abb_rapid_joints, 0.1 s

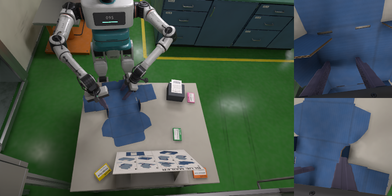R joints 91 15 -98 49 105 -73 28, 637 -92 887, 10 23 -97, 9 -97 -22, 0. L joints 95 25 -117 83 -64 45 -41, 517 33 819, 3 -43 -90, 100 8 0, 69. Torso joints 332. Base. Camera 1166 -17 1885, -48 17 -86, 19 98 9
T_ROB_R: MoveAbsJ [91.4,15.1,-98.4,49.5,104.5,-72.7,27.8], vmax, fine, tool0;
T_ROB_R: g_MoveTo 0.0;
T_ROB_L: MoveAbsJ [94.7,25.5,-117.0,83.3,-64.3,44.9,-40.6], vmax, fine, tool0;
T_ROB_L: g_MoveTo 68.8;
Set_torso [332.3];
Set_base [0.0,0.0,0.0];

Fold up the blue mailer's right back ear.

T_ROB_R: MoveAbsJ [94.1,10.9,-102.5,46.6,102.6,-74.3,29.9], vmax, fine, tool0;
T_ROB_R: g_MoveTo 36.0;
T_ROB_L: MoveAbsJ [93.4,24.7,-117.4,82.1,-64.5,44.6,-41.4], vmax, fine, tool0;
T_ROB_L: g_MoveTo 69.0;
Set_torso [330.0];
Set_base [0.0,0.1,0.0];
